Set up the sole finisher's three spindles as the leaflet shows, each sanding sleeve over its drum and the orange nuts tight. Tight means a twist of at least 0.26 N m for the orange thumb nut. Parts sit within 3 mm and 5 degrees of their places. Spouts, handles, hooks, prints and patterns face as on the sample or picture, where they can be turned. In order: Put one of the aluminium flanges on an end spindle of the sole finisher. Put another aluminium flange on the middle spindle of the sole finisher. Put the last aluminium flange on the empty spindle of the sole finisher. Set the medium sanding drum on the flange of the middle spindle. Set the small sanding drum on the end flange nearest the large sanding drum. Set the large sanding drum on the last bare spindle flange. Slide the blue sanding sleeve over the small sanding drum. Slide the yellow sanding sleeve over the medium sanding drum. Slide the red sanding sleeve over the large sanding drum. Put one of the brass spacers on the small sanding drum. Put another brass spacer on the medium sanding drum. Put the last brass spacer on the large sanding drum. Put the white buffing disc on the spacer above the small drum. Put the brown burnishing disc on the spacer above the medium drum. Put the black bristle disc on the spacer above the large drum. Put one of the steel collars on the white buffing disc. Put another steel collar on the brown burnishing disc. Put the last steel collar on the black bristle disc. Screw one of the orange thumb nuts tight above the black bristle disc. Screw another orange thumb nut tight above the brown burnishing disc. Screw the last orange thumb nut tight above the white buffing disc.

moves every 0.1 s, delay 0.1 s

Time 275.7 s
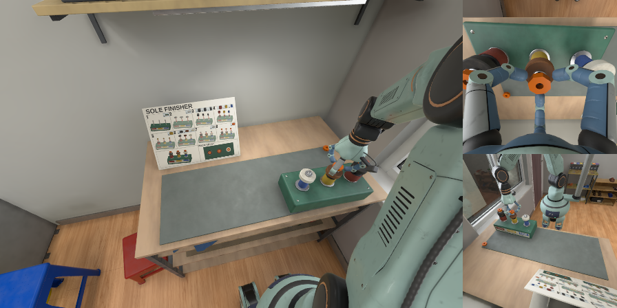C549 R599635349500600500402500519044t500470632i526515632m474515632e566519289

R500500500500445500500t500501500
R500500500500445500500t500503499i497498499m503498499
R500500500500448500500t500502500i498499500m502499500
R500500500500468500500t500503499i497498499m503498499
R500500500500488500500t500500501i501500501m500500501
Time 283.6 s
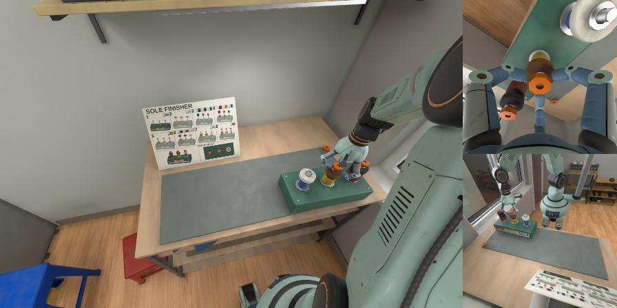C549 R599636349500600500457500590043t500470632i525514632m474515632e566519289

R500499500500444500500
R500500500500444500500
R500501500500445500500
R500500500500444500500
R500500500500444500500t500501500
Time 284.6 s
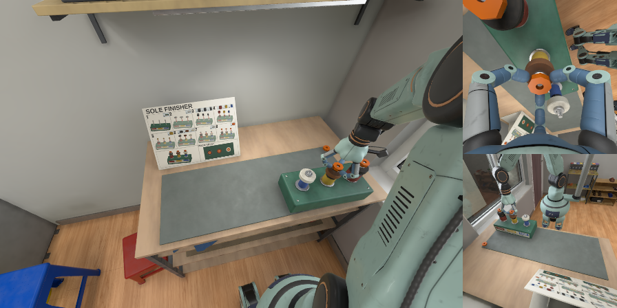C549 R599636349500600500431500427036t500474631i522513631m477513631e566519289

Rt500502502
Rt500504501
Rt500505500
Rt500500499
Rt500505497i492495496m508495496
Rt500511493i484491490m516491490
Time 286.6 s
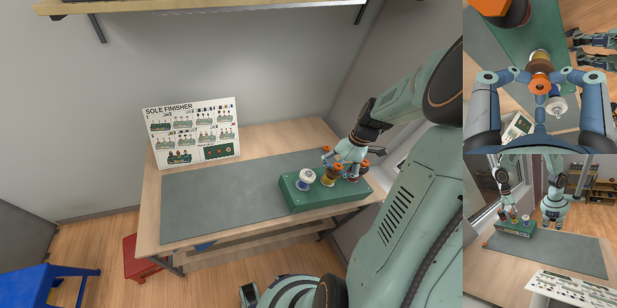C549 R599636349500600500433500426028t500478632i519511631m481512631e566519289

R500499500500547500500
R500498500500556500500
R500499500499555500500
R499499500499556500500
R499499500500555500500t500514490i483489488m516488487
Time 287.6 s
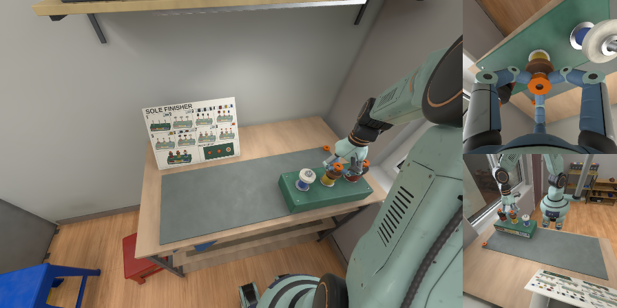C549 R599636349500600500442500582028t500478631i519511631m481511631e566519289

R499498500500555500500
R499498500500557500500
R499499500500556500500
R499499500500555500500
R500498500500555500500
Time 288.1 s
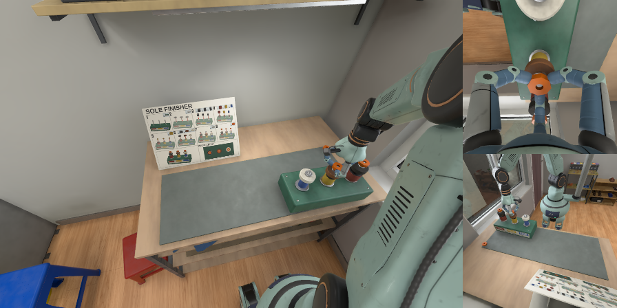C549 R599636349500600500542500591028t500478631i519511631m481511631e566519289

R499498500500556500500i485489489m516488488
R499498500500556500500
R499498500500556500500
R499499500500557500500
R499499500500555500500
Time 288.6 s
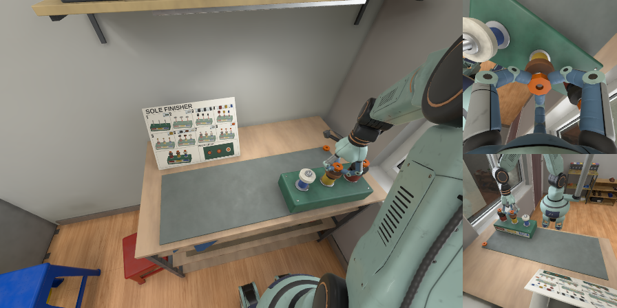C549 R599636349500600500600500509028t500478631i519511631m481511631e566519289

R500498500499555500500
R500498500499555500500
R499499500500556500500
R499498500500556499500
R500498500500557500500
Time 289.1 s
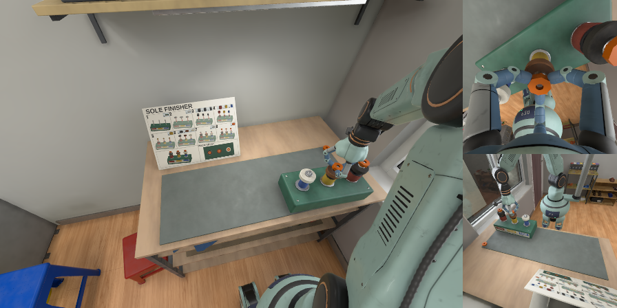C549 R599636349500600500559500419028t500478631i519511631m481511631e566520289

R500499500500556500500
R500498500500552500500
R500498500500532500500
R500499500500511500500t500515490i484489488m515486487
hold
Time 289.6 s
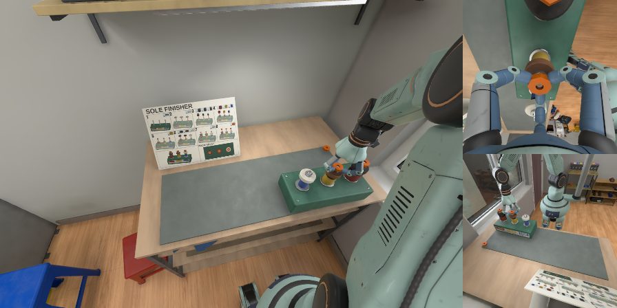C549 R599636349500600500473500404028t500478631i520510631m481512631e566519289

hold
Rt500508496i491494495m508492495
Rt500501500i499500500m501500500
Rt500498500i501501500m499501500
Rt500496500i503502500m497502500
Rt500494500i504503500m495502500
Rt500494500i505504500m494502500
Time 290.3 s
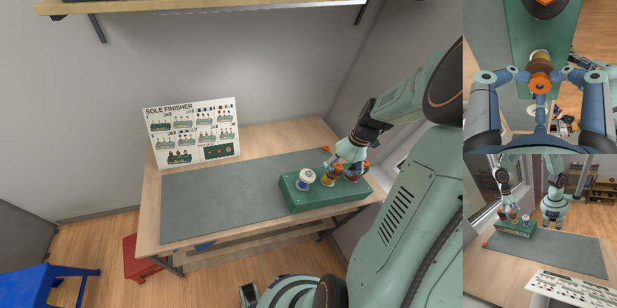C549 R599636349500600500472500404033t500475632i522511632m480513632e566519289

Rt500496500i503503501
Rt500499500m498500501
R500500500
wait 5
R500501500
hold
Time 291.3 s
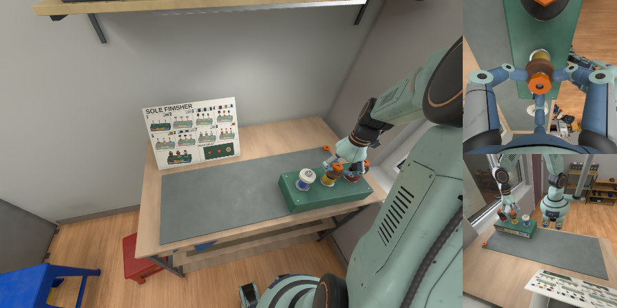C549 R599636349500600500472500404044t500470632i526515632m475515633e566519289

hold
hold
R500499500500479500500
R500499501500457500500
R500500501500448500500
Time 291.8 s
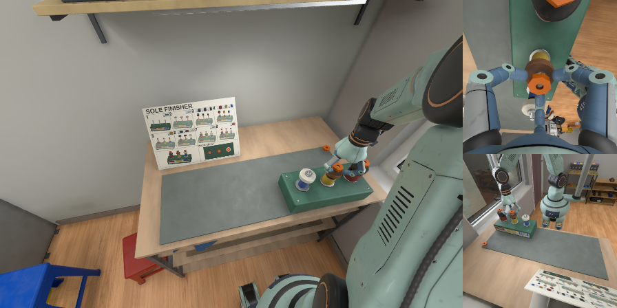C549 R599636349500600500493500400044t500470632i526515632m475515633e567519289

R500500500500448500500
R500499500500447500500
R500499500501447500500t500501500
R500500500501448500500t500505499i495497498m505497498
R500500500500451500500t500502500i498499500m502499500
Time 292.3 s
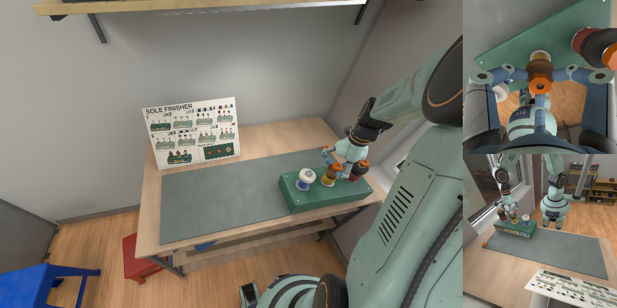C549 R599636349500600500579500438043t500471632i526515632m475515633e566519289

R500500500500469500500t500505498i494497497m506496497
R500500500500489500500t500499501i500500501m499501501
Rm499501501
Rt500503501i498499502m499501501
Ri497498501
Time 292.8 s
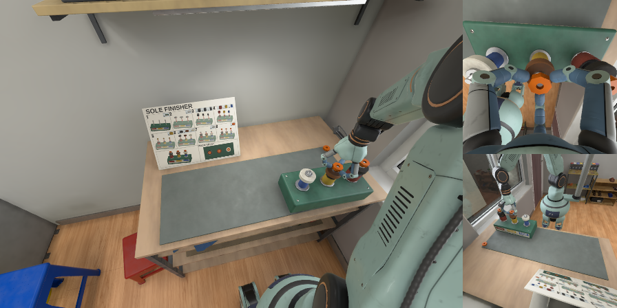C549 R599636349500600500596500472037t500473632i523513632m477513632e566519289

Rt500505500i496498500
Rt500501500i496497500
Rt500503498i494496496m506496497
Rt500507496i490494493m511494494
Rt500508495i488493492m513493493
Rt500509495i487492491m513493493
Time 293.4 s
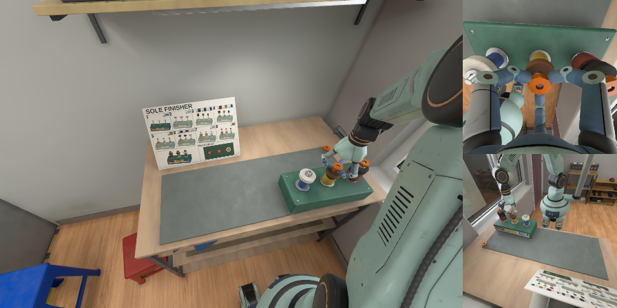C549 R599636349500600500596500471030t500478632i519511632m479512631e566519289

Rt500510494i486492490m513492492
hold
hold
Ri486491491
hold
hold
R500498500
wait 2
R500498499500522500500
R500499499500543500500
R500499500500552500500t500510494i485492490m512490492
R500499500500553500500t500512492i482491487m513488490
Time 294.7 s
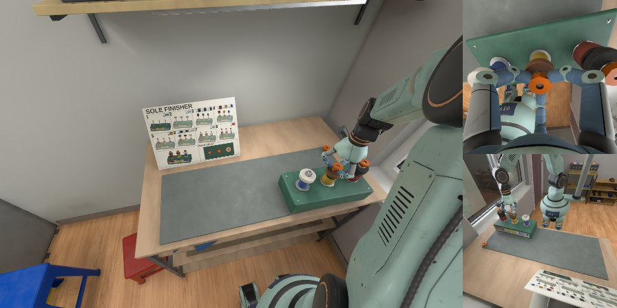C549 R599636349500600500583500444029t500478632i520509632m481513631e566519289

R500499500500554500500t500514491i479491485m514486488
R501499500499551500500t500515491i478492484m514486488
R500500500500500500500i476493484m513486488
Rt500514491i476494484m512485489
hold
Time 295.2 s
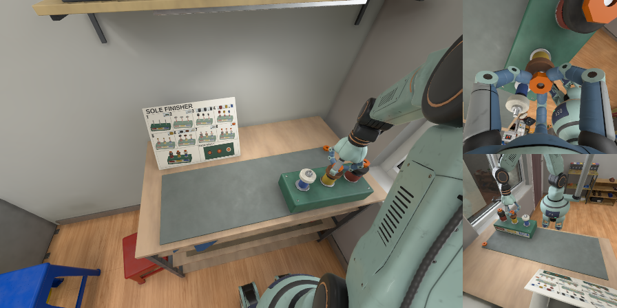C549 R599636349500600501537501407028t500478631i521509632m481512631e566519289

hold
hold
R500500500500502500500
R500500500500512500500
R500500499500520500500
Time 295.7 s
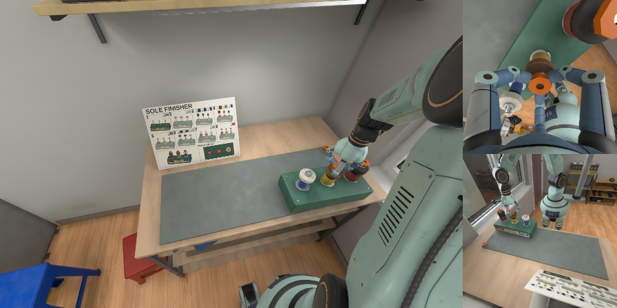C549 R599636349500600501535501406028t500478631i520509631m481511631e566519289

R500500499500516500500
hold
Ri476495485m511485489
hold
Rt500511494i482493490m510491493
Rt500504498i493498497m503496498
Rt500499500i501500500m499500500
R501500500t500497500i502502500m497501500
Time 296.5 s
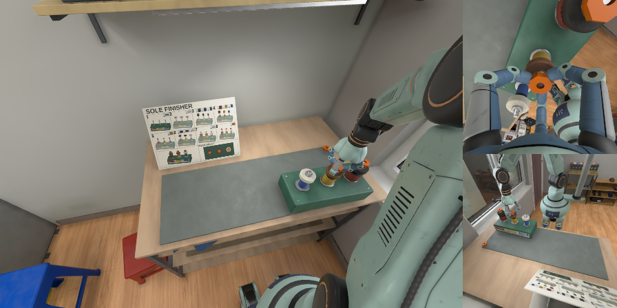C549 R599636349500600501519501402029t500477632i523506632m484514631e566519289

Rt500495500i503503500m496502500
Rt500494500i503506500m493502501
Rt500494501i502507500m493501501
Rt500498500i500505500m495500501
Rt500500501
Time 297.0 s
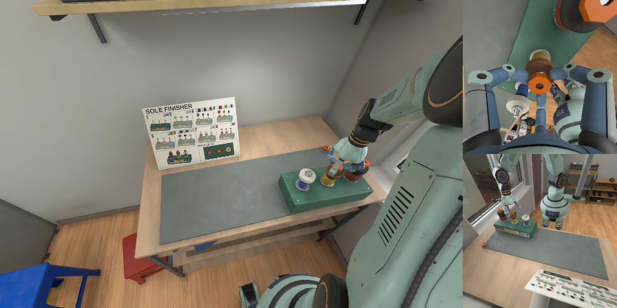C549 R599636349500600501518501402042t500470632i527512632m477516632e566519289

Rt500501500
hold
Ri499501501
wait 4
R500501500
hold
hold
hold
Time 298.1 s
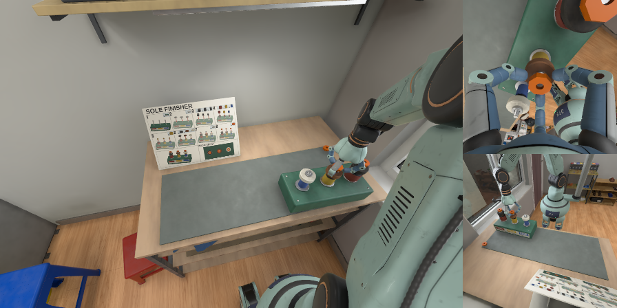C549 R599637349500600501518501402043t500470632i525515633m475515632e566519289

R500493500
R500486500
R500480500
R500478500
R500481500
